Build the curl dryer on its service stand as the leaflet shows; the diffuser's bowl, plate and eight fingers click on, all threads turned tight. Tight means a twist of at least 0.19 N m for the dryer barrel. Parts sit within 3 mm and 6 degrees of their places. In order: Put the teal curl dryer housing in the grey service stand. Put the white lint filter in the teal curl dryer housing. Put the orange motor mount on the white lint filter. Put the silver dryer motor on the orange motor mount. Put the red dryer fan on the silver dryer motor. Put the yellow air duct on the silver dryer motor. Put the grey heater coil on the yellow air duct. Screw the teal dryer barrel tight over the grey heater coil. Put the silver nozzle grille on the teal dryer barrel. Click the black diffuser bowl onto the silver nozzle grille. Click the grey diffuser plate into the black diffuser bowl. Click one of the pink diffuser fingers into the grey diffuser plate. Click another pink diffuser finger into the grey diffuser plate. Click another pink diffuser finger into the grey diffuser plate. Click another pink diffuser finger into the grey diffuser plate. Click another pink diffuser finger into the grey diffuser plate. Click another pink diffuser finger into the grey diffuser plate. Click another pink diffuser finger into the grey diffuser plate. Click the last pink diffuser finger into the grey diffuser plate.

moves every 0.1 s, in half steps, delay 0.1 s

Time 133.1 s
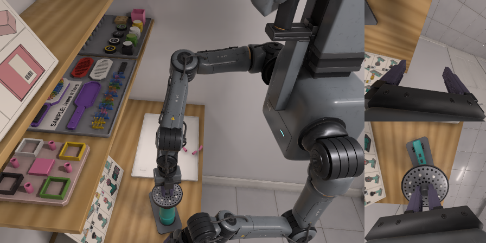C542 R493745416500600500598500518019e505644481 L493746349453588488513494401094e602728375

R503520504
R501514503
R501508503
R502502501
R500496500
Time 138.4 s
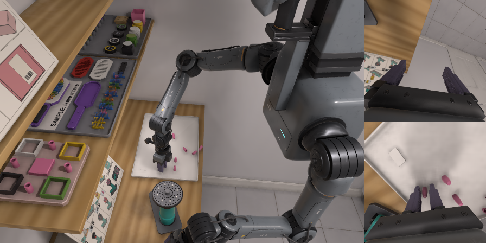C542 R485792484500600501544500590023e512669527 L493746349454588488513494401094e602728375

hold
hold
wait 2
R498498499
R498486499
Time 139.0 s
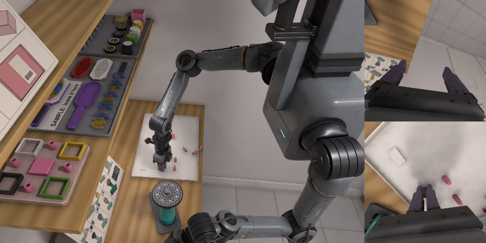C542 R485793483500600501544500590012e512669527 L493746349453588488513494401094e602728375

R500470496
R501448480500498500500
R501428462500496500500
R498414445501494498500e480450481
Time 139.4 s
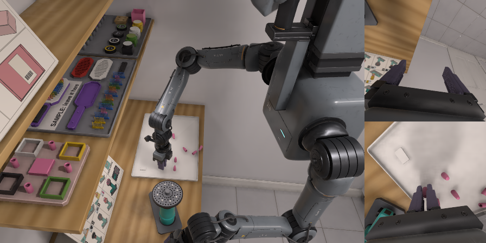C542 R485786481499600500543500590012e511665528 L493746349454588489513494401094e602728375

R497410434501492498500
R499408430500492500500
R501408431500492500500
R499408430501492498500
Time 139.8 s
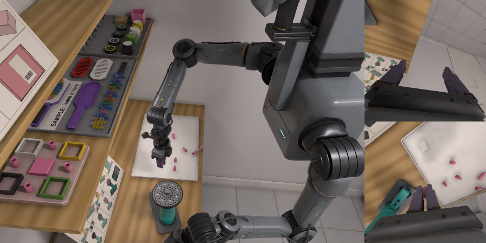C542 R484766468499600500538500592012e508654524 L493746349453588488513494401094e602728375

R497408429501492498500
R498408428500492500500e487446451 Le500498500
R500410428500492500500
R500420420500492500500e492448436
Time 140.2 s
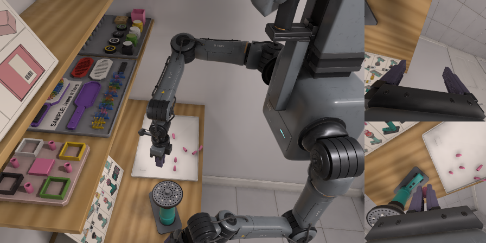C542 R484745452499600500533500595012e504643515 L493746349453588488513494401094e602728375

R498436410500492500500e496444415
R496470400501490498500
R499504394500492500500
R501532404500494500500
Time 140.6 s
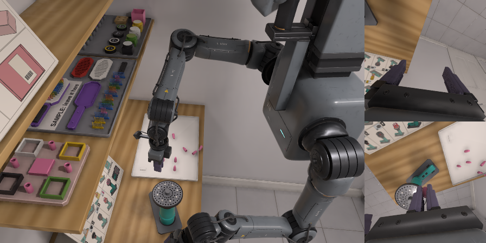C542 R484732433500600501526499597012e503634497 L493746349453588488513494401094e602728375

R499546421500494500500
R498540445
R500524469
R499512488
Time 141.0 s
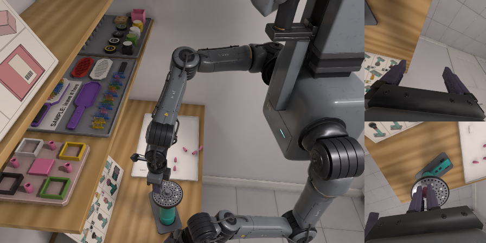C542 R484740415500600501522499597012e505641478 L493746349454588488513494401094e602728374

R499504497
hold
hold
hold
R498506499
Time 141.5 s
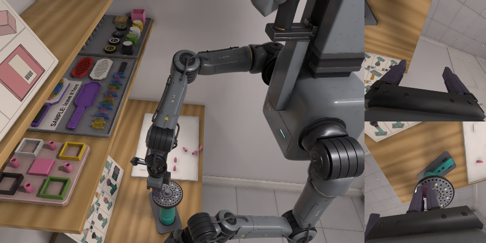C542 R484741413500600501522499597012e506642476 L493746349453588488513494401094e602728375

R498514499
R500516500
R502514501
R502514501
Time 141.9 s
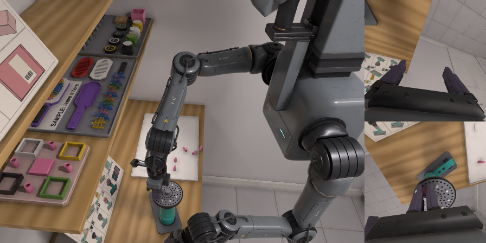C542 R484744413500600501522499597012e506643476 L493746349454588488513494401094e602728375

R502514501
R504518502
R505520503
hold
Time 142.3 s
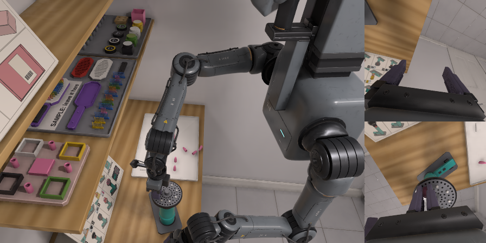C542 R483745413499600500522500597012e506644476 L493746349453588488513494401094e602728375

hold
R507512504
R505506503
R504498502
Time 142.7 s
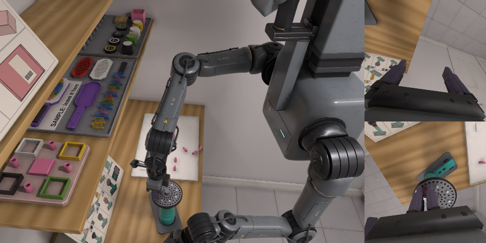C542 R483745413499600501522500597012e506644476 L493746349453588488513494401094e602728375

R502492501
R500492500
hold
hold
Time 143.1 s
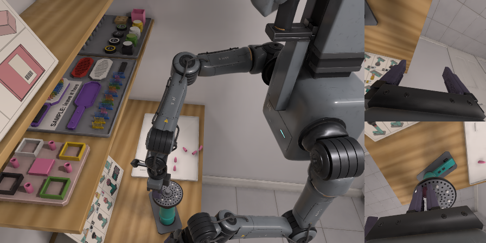C542 R484744413500600501522500597012e506644476 L493746349454588488513494401094e602728375

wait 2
R498500499500500500511
R498504499
hold
R500500500
hold
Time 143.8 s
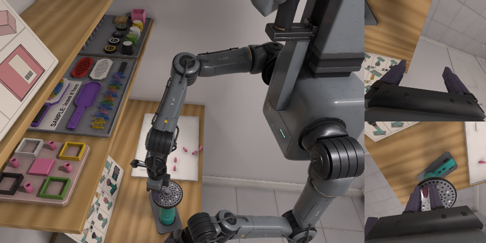C542 R483744413500600500522500598023e506644476 L493746349453588488513494401094e602728375

R502500501
R500488500
R500472500
R501454503e501468507
R502444510e497456519
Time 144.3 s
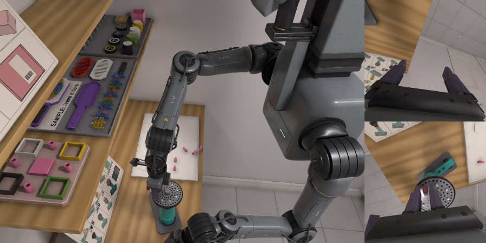C542 R484741413500600500522500598023e506642477 L493746349454588488513494401094e602728375

R508456542501502498500
R518480576501506498500
R523512597500506500500
R523532601500506500500
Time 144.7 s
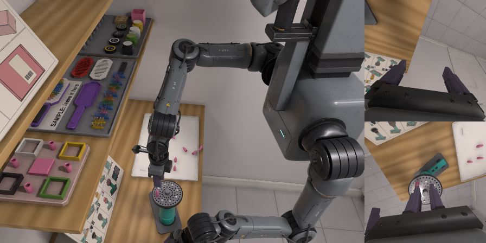C542 R486733422500600501524499597023e504635487 L493746349453588489513494401094e602728375

R525540602500508500500
R523540601500508500500
R523540601501506498500e511514590
R525540602501506498500e516508589
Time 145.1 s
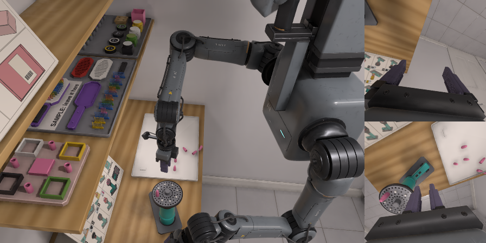C542 R491740445499600500530500596023e504639509 L493746349453588489513494401094e602728375

R523540601498508499500
R524544599500508500500
R523554592500506500500
R520568581500506500500
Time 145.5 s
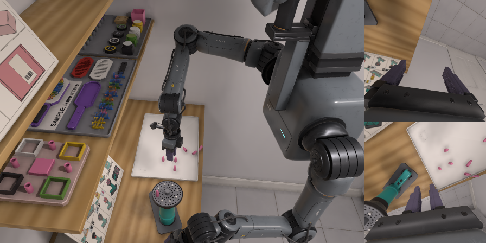C542 R496750467500600500535500594023e508642529 L493746349453588489513494401094e602728375

R515586564
R510596543500502500500e510548512
R506594523e509562500
R502584510e510564498
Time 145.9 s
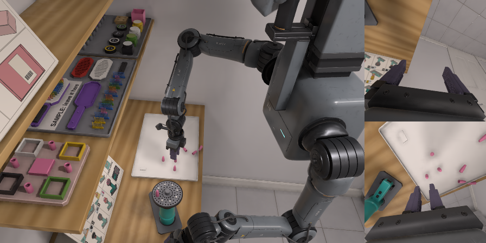C542 R500768482500600500538500593023e513652537 L493746349454588489513494401094e602728375

R501562503e506548492
R498536499e502526492
R498514499
R500504500
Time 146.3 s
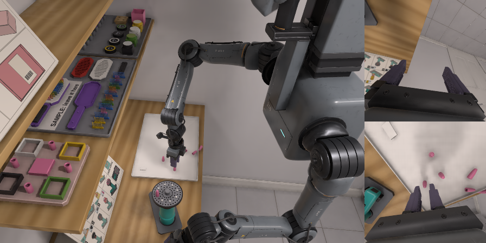C542 R500782483500600500538500593023e514662536 L493746349454588488513494401094e602728375

hold
hold
hold
R501510498500502500500
R501522498
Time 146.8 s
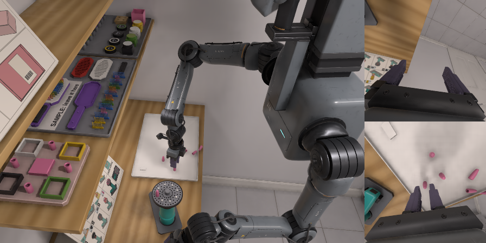C542 R500783483500600500538500593023e514663536 L493746349453588488513494401094e602728375

R503532499
R500538500
R501534498
R500524500
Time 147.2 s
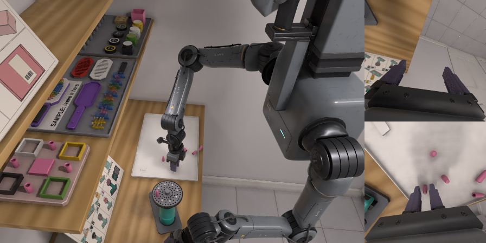C542 R500790482500600500538500592023e514667533 L493746349454588488513494401094e602728375

R499514502
hold
hold
hold
R500500500500500500476
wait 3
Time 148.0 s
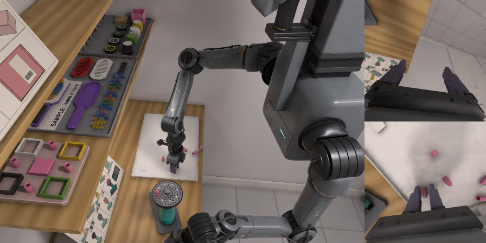C542 R500793483500600500538500592023e515669532 L493746349453588488513494401094e602728375

hold
hold
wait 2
R500494500
R500482500
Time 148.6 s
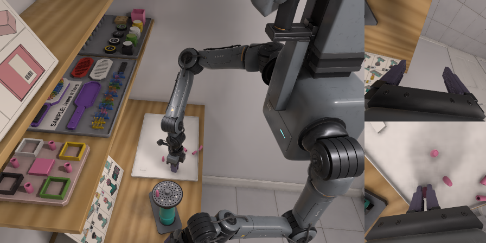C542 R500793482500600500538500592012e515669532 L493746349453588488513494401094e602728375

R500462500
R500438500e498458521
R498416499e497446523
R498402495e499442524
